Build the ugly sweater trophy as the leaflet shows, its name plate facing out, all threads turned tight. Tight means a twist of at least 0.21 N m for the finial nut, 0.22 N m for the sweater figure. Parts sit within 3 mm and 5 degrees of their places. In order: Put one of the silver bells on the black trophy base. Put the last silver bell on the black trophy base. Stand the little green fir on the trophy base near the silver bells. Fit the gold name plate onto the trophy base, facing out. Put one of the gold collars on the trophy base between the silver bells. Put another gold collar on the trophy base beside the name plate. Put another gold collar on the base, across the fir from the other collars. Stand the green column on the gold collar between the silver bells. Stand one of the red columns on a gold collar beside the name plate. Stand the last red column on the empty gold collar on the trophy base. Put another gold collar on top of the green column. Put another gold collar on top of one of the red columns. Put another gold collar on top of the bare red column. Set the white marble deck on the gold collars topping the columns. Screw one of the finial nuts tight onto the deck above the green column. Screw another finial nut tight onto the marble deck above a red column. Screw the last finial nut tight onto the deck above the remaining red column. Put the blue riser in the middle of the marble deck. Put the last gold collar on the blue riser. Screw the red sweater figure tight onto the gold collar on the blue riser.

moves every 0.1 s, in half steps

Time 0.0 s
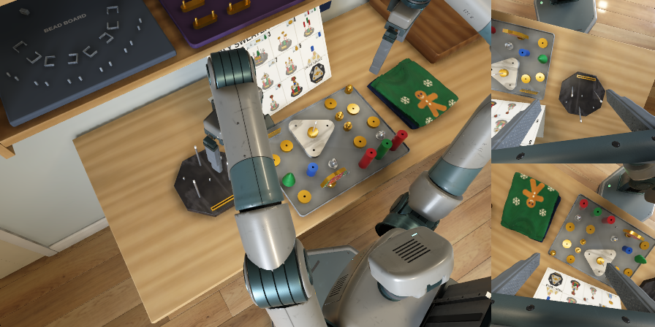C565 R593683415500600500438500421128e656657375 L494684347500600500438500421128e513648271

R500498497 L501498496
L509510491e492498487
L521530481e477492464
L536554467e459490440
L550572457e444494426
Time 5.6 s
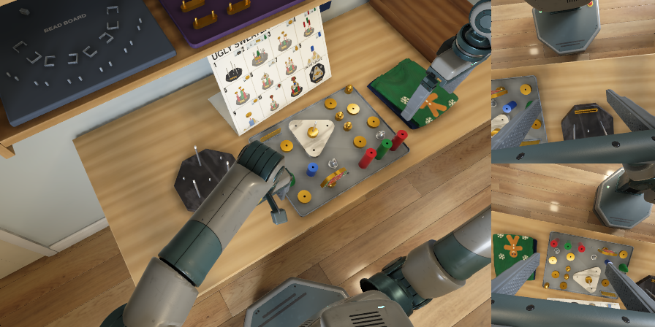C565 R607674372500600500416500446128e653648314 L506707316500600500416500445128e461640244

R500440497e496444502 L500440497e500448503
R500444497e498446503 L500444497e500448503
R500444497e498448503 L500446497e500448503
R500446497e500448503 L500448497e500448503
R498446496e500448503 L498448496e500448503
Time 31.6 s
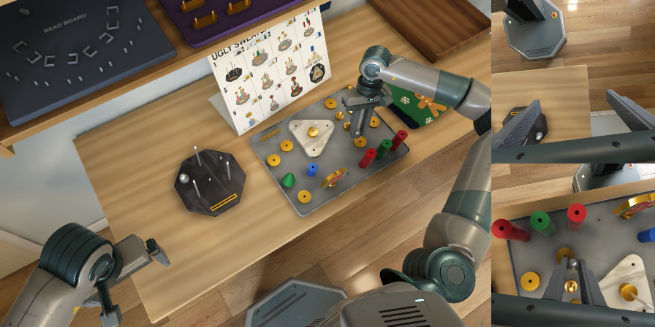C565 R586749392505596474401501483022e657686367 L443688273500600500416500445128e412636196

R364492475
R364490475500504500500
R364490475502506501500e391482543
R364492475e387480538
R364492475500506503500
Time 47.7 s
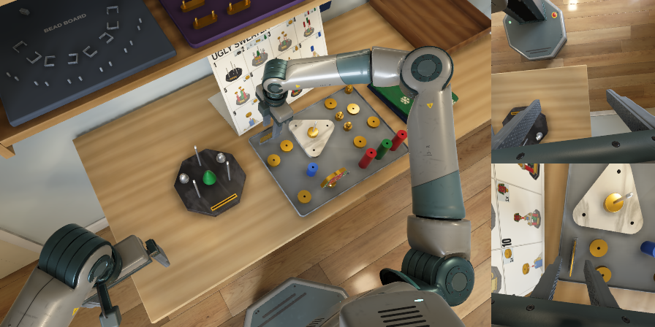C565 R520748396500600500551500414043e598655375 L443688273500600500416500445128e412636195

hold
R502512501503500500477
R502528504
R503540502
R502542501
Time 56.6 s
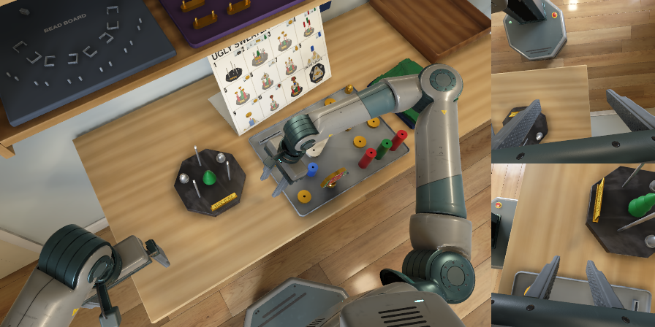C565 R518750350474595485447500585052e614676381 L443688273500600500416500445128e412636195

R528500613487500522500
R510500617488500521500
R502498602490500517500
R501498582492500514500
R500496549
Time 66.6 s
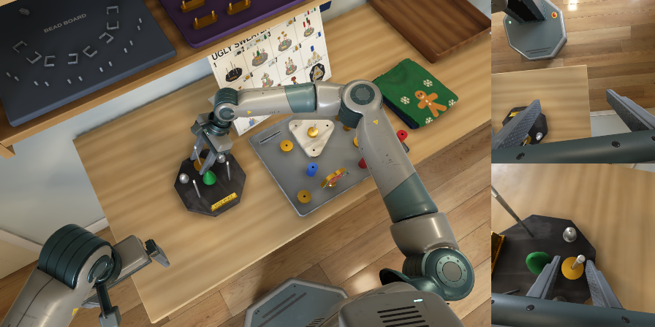C565 R461755368461589475447501585050e572688379 L443688273500600500416500445128e412636195

R519458511500510500500
R542442524500522500500
R569444541500536500500
R594462557500548500500
R611482564500552500500
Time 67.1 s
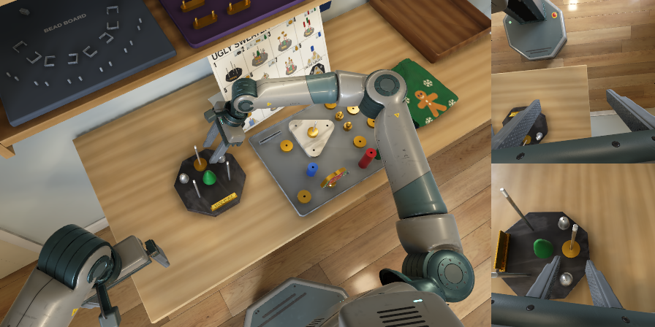C565 R471746374457589483464501593050e585681381 L443688273500600500416500445128e412636195

R618494569500554500500e623472506
R621502568500554500500
R622502567500554500500
R624504568500552500500
R624504568498552499500
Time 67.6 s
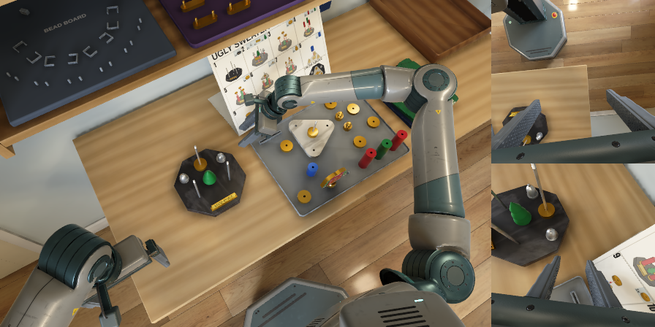C565 R499746391453588503507501600050e612676381 L443688273500600500416500445128e412636195

R625504569498554499500e603494482
R624504568500554497500e595494479
R624504568501554498500e592500477
R625504566501554498500e589506475
R625504569501554498500e586508472
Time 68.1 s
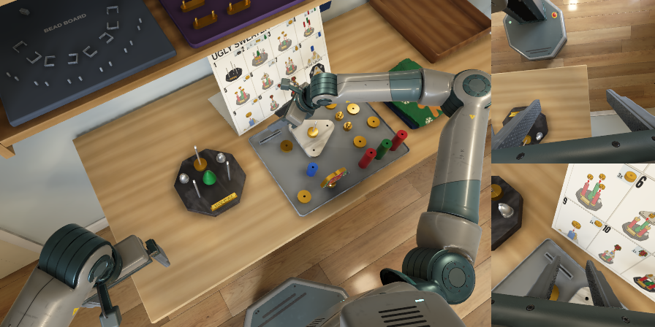C565 R525748406459589520546501589050e634676376 L443688273500600500416500445128e412636195

R626504567501554498500e578512472
R626504567500554500500e575510470
R628504566500554500500
R628504566500554500500
R626504564500554497500
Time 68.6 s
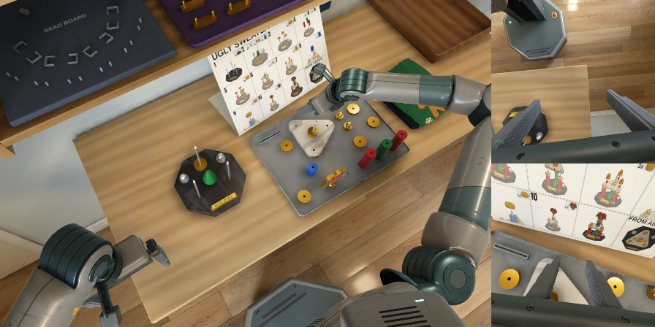C565 R549749419468589533574501567050e651679369 L443688273500600500416500445128e412636195

R623504565500552497500
R613502558501548498500e541510477
R594502547501540498500e530504482
R567500533501528498500
R537500517
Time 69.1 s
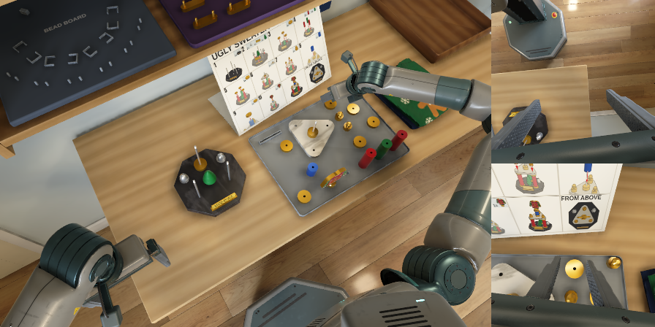C565 R573750431482589542592501539050e660681364 L443688273500600500416500445128e412636195

hold
R503498500500502500500
hold
R500496497
R500500497500500500503
R500522497501500498500
R498544499
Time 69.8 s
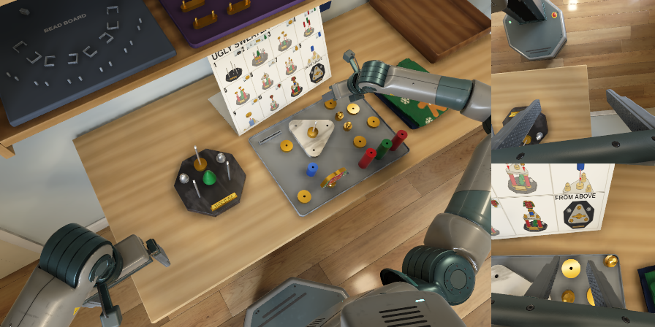C565 R573751431483589542593501537053e661682364 L443688273500600500416500445128e412636196

R498554499
R498548499
R500530497
hold
hold
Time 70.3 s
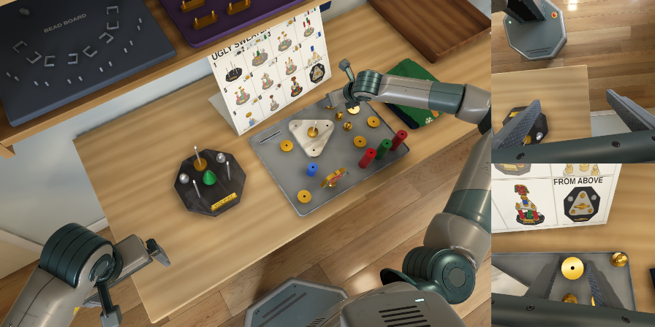C565 R573760431483589542593500537053e659685365 L443688273500600500416500445128e412636196

R501498498
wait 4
R500498497
R497498498
hold
hold
R501496498
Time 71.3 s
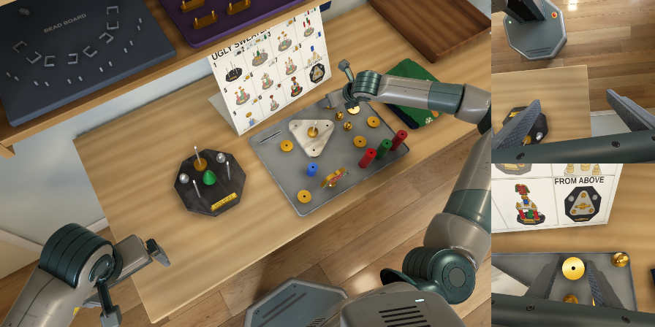C565 R573760431483589542593500537053e659685365 L443688273500600500416500445128e412636195

hold
hold
R500498497502502501460
R500498497502502501460
R500498497500500500460
hold
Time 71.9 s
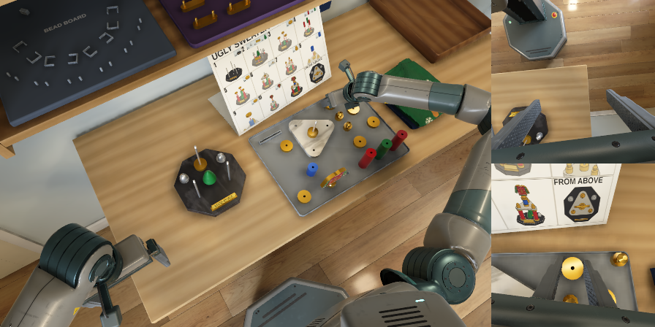C565 R573760431483589543593500537040e659685365 L443688273500600500416500445128e412636196

R500482497500500500500
R500456497
R483434483500502500500e492470501
R453430459500504500500
R422438437
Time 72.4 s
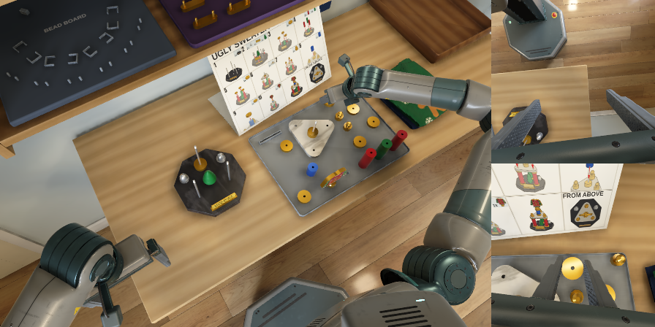C565 R568750428483589543593500535040e658681365 L443687273500600500416500445128e412636195

R404450425501504498500
R398456419500504500500
R397456417500504500500e415454533
R400458417500504500500
R398456416500504500500
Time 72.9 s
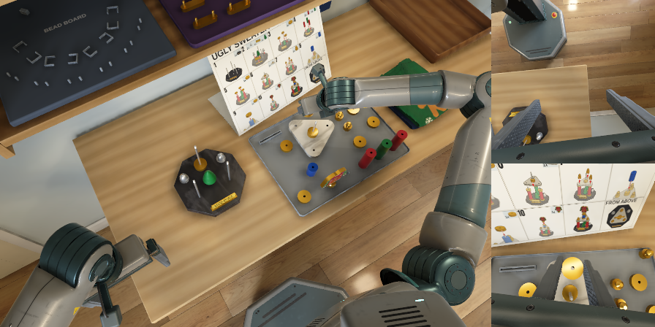C565 R547741411485589544595500533040e643672372 L443688273500600500416500445128e412636196

R398458416500504500500
R398458419498504499500e387450521
R398458419498504499500e384448516
R400458417499504502500e382446507
R398458416499504502500
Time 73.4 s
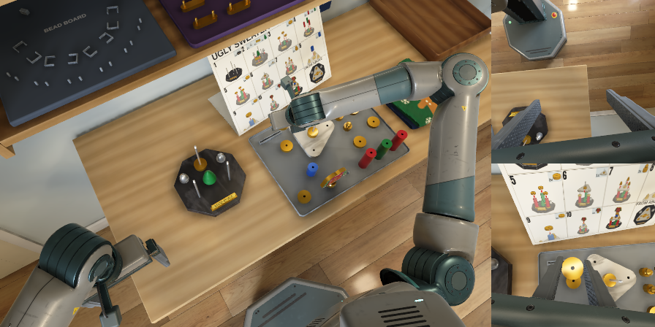C565 R525732394487589544596500529040e619662376 L443688273500600500416500445128e412636196

R400458417499504502500
R398458419500504500500
R398458419500504500500e372458483
R400460417500504500500e374456474
R400458417500504500500
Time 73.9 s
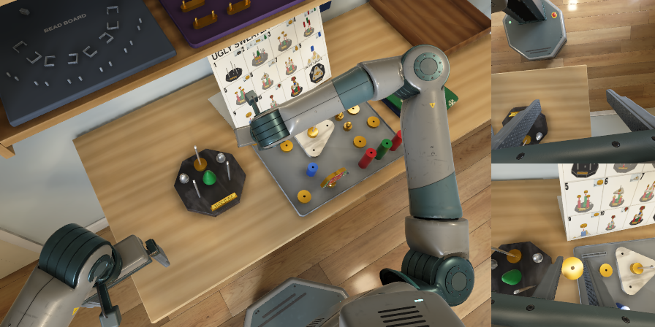C565 R503724376489589544597499526040e593652374 L443688273500600500416500445128e412636195

R400462417499504502500
R398464419500504503500
R398474416500504503500
R396482415502504501500e374482446
R398494416500504500500e375490441
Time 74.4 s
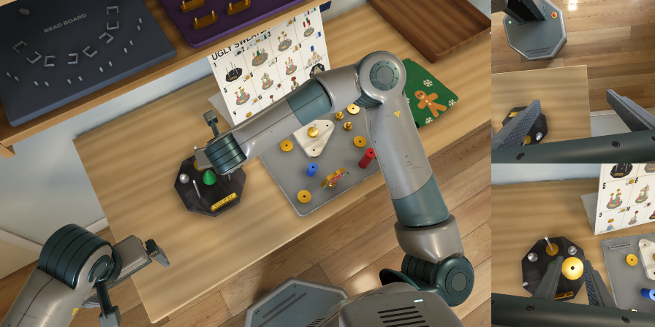C565 R483718360490589545597500523040e566646365 L443688273500600500416500445128e412636195

R398504419500504500500
R408512425499504502500
R425514437
R450512457500502503500
R476506475
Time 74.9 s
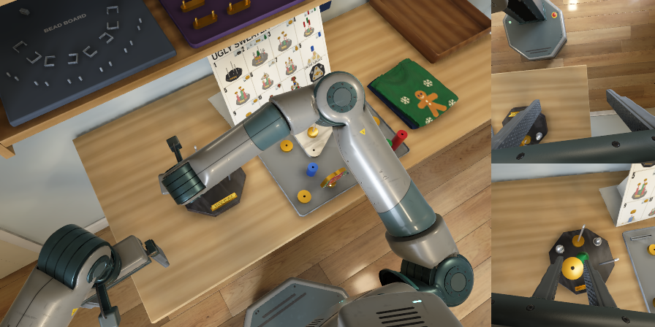C565 R463720345491589545598500520040e545646353 L443688273500600500416500445128e412636196

hold
R500498497
hold
hold
R503498500
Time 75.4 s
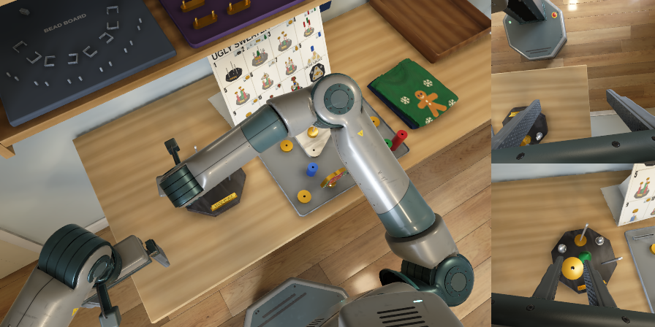C565 R462720344491589545598500520040e543647353 L443688273500600500416500445128e412636196

hold
R506498502
R506498502
hold
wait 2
R504504498
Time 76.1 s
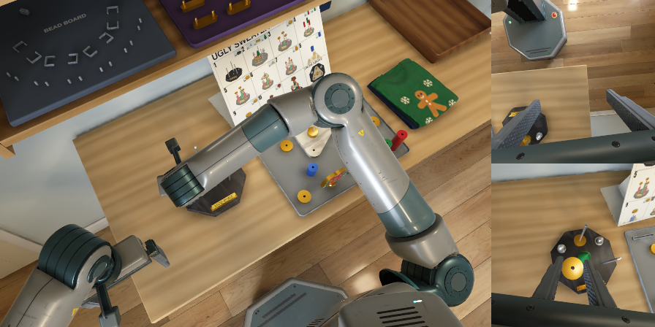C565 R463721345491589545598500520040e544647353 L443688273500600500416500445128e412636196

R506508499
R506514499
R503514500
R503514500
R503514500
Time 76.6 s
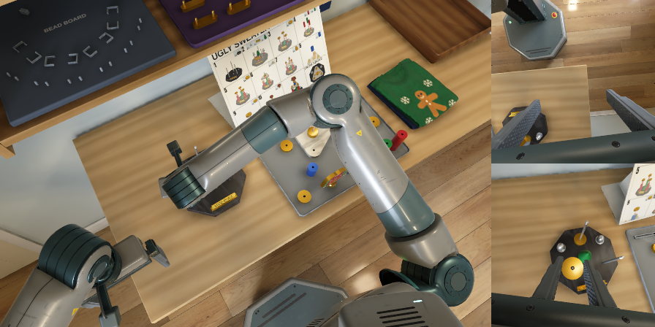C565 R463724345491589545598500520040e543648353 L443688273500600500416500445128e412636196

R503514500
R503512500
R503508500
hold
hold
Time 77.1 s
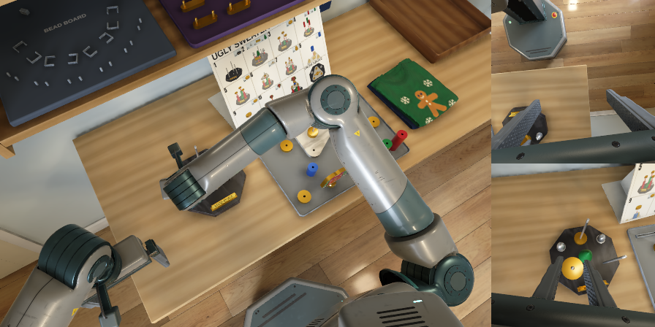C565 R463726345491589545598500520040e543650354 L443688273500600500416500445128e412636196

hold
R503524500
R503550500
R503576500
R503586500
R503590500e477552508
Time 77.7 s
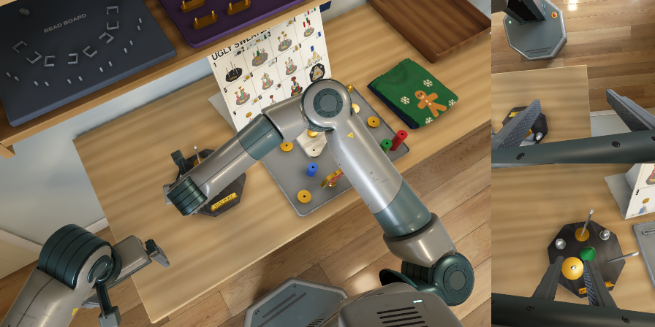C565 R463735345491589545598500520040e541656355 L443688273500600500416500445128e412636196

R504588498e478550507
R502576497e480544503
R502560497
R503544500
R503530500
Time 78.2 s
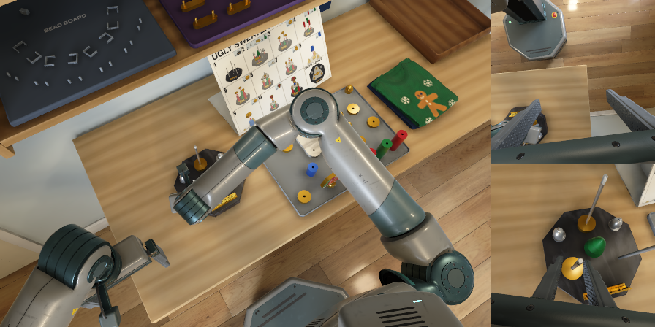C565 R463752345491589545598500520040e537664357 L443688273500600500416500445128e412636196

R503518500
hold
hold
R503500500500500500512
hold
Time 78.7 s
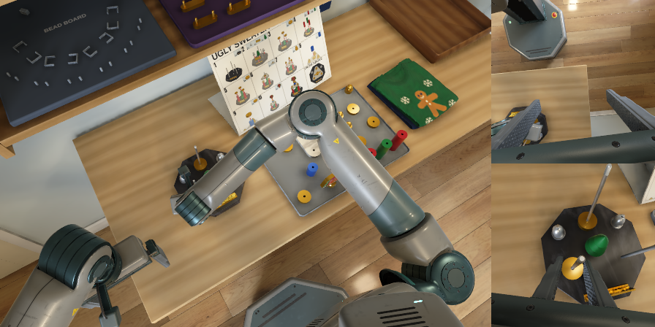C565 R463755345491589545598500520045e537666357 L443688273500600500416500445128e412636196

hold
hold
R504494498
R510480490500504500500
R517464480500510500500
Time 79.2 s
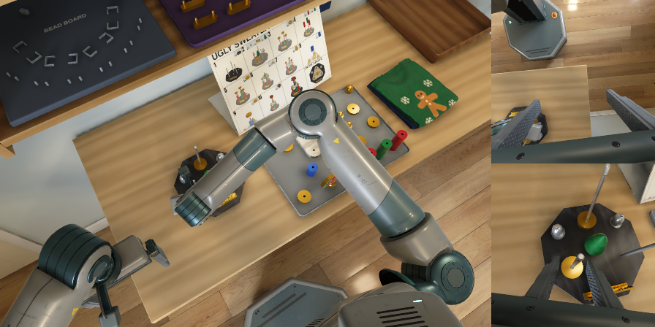C565 R464754344491589545598500519052e537665357 L443688273500600500416500445128e412636196

R521452473500512500500
R525448468500514500500
R526446470500514500500
R526446470500514500500
R530450475500512500500
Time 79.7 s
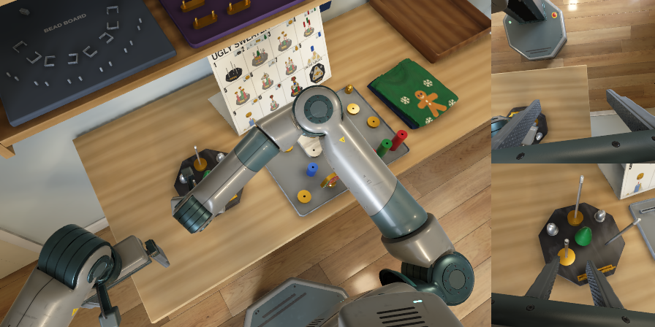C565 R468743338496589546600500509052e538658354 L443688273500600500416500445128e412636196

R535456481500512500500
R544472500
R553488515
R556498528498502499500e544490528
R559502532498502499500
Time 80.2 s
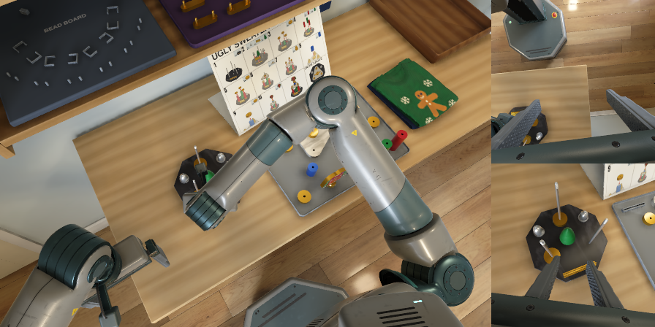C565 R478739339498589546600500505052e543654356 L443688273500600500416500445128e412636196

R559502532
R559504532500502500500
R559504532500502500500
R559502532
R559502532500502500500
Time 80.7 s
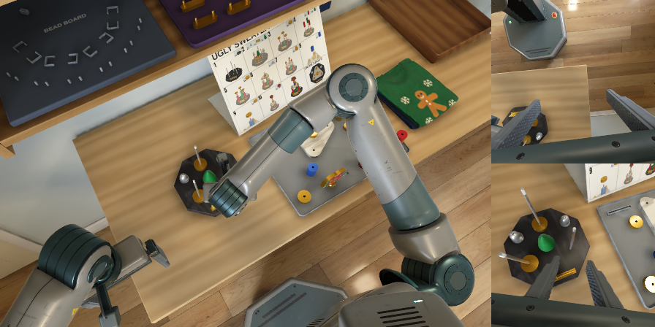C565 R490740346498589545600500504052e555653363 L443688273500600500416500445128e412636195

R559502532
R557502530500504500500
R557502530
R559502532
R559502532501502498500e555498519
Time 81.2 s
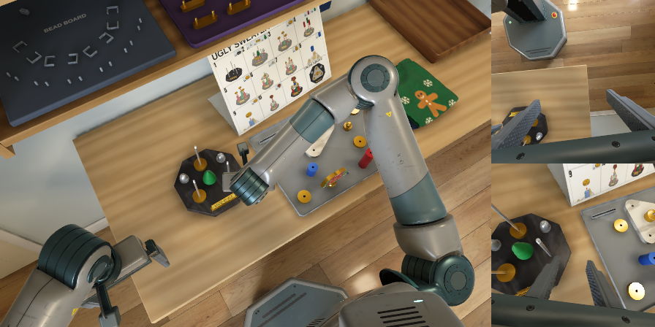C565 R502741353499589545600500502052e567653369 L443688273500600500416500445128e412636195

R559502532
R557502530
R559502532500502500500
R559504532
R559504532500504500500
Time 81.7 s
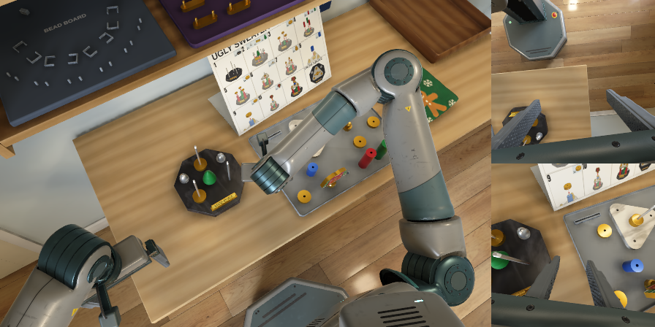C565 R513741359499589546600500501052e580654373 L443688273500600500416500445128e412636195

R559504532e562506512
R559502532e564504511
R555502529
R539500520
hold
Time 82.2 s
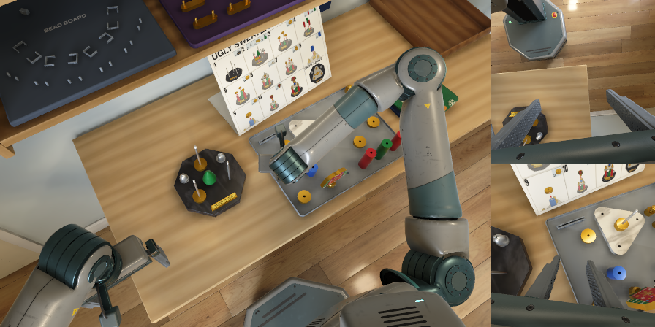C565 R524742365500589546600500500052e593655375 L443688273500600500416500445128e412636195

hold
hold
hold
hold
hold
R520500509500502500500
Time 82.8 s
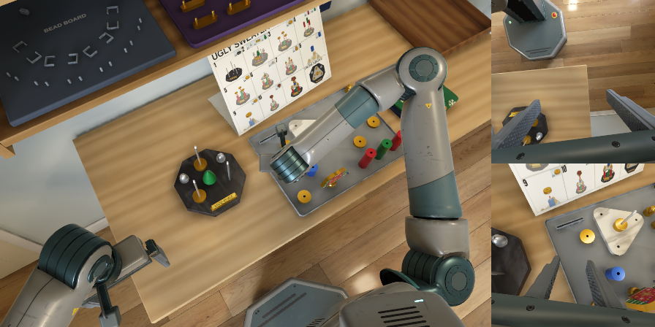C565 R525742366500589546600500500052e594655375 L443688273500600500416500445128e412636195

R539502520
R554502528
R559502532500502500500
R559502532e570510501
R559502532500502500500e570510498
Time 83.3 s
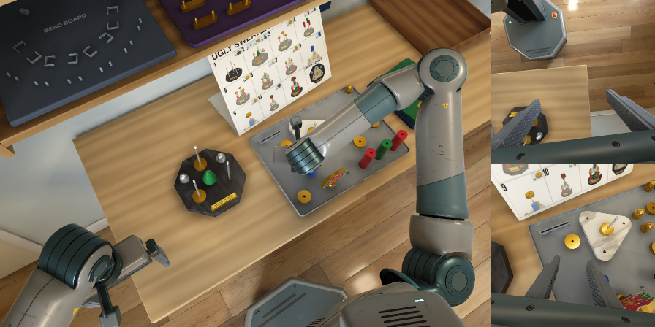C565 R535743372501589546600500498052e606657376 L443688273500600500416500445128e412636195

R556502532500502500500e570512498
R556502532e570516498
R555502534500502500500e569518495
R557502533500502500500e569518492
R557502533500504500500e566518490
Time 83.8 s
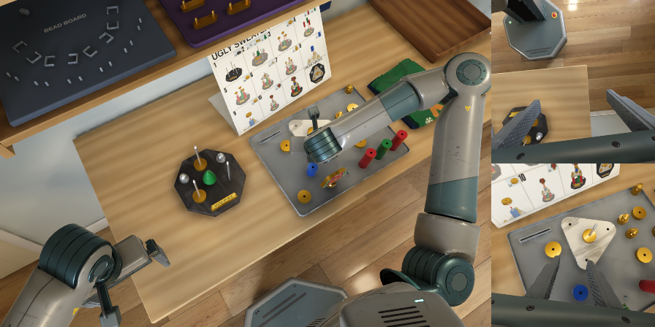C565 R547744379502589545600500497052e622660375 L443688273500600500416500445128e412636195

R555502534
R555502534
R555502534
R557502533501502498500
R556502532
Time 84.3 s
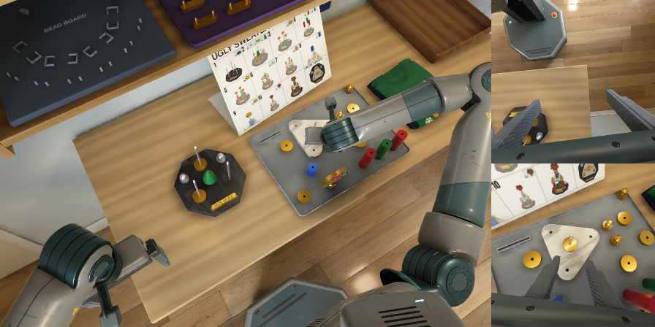C565 R559744387502589545600500495052e637665372 L443688273500600500416500445128e412636195

R555502534502504501500e558518480
R555502534
R553502535
R551504539500502500500
R546504542501504498500
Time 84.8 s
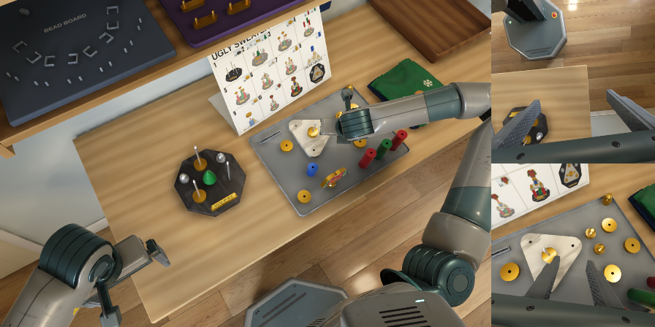C565 R570745395503589545600500494052e651670368 L443688273500600500416500445128e412636195

R543504547
R540504548501504498500
R539506549500504500500
R539506549500504500500e526514487
R539506549500504500500e524510487
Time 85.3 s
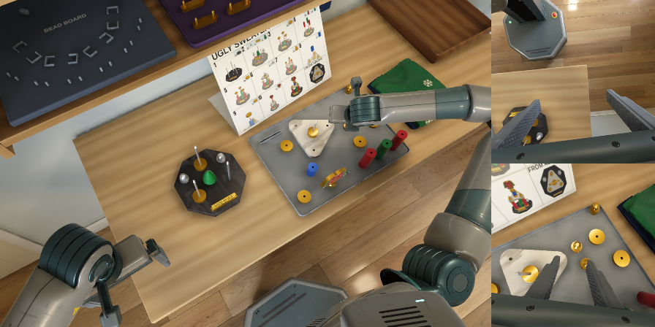C565 R578747406504589545600500491052e658675364 L443688273500600500416500445128e412636196

R539504549e524510487
R539504549502504501500e521512488
R539504549
R541506549500504500500
R539504549501504498500
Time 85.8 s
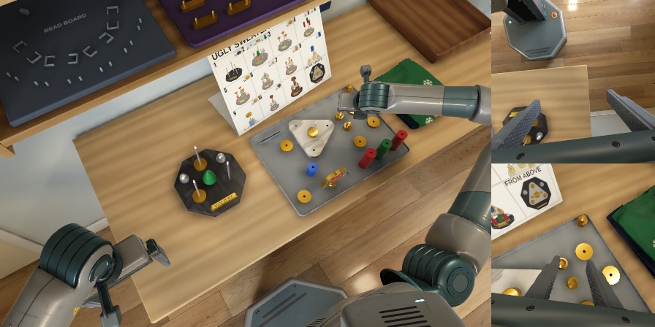C565 R586749416505589545599500488052e663677362 L443688273500600500416500445128e412636195

R539504549501504498500
R537504548
R535504544502504501500
R524502529
R512500514
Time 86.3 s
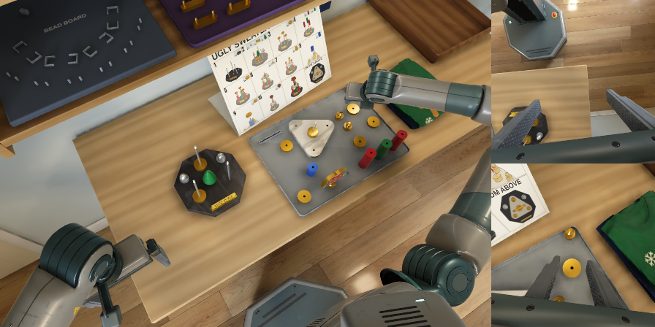C565 R593750426506589545599500486052e666680360 L443688273500600500416500445128e412636196

hold
hold
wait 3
R498498496
hold
hold
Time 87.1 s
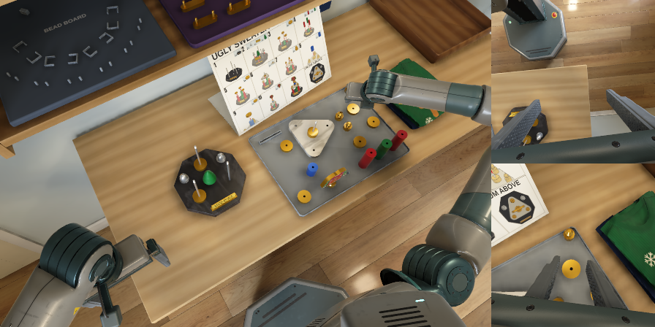C565 R593750426506589545599500486052e666680360 L443688273500600500416500445128e412636196

hold
R500522497
R500544497
R500556497
R498548499
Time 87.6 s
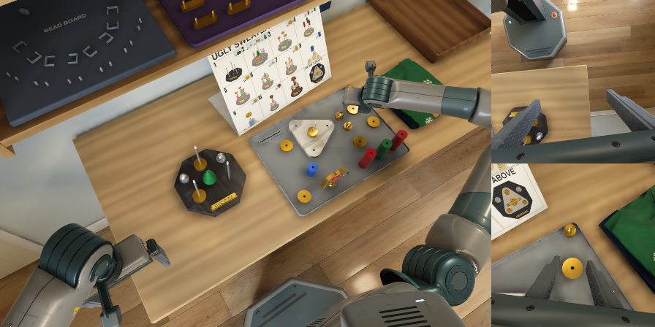C565 R593757426507589545599500485052e665682361 L443688273500600500416500445128e412636196

R500530497
hold
hold
hold
R501498498500500500460
R501498498500500500460
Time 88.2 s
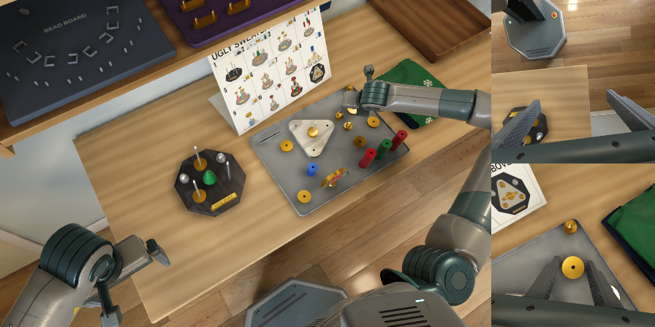C565 R593760426506589545599500486046e665683361 L443688273500600500416500445128e412636196

R501498498500500500460
R501498498500500500490
R501494498500498500490
R500470497500496500490
R495440497500490500500
R476416485500482500500
